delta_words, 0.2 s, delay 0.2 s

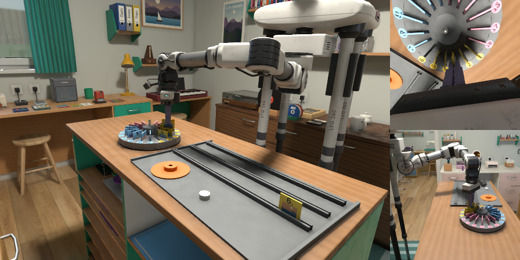R -101 251 956, -1 100 0, -1 0 100, 2. Base. Camera 336, 1 29 96, 100 -2 0

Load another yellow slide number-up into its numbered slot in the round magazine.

R left 1 down 12 away 1 close 2 B500500500
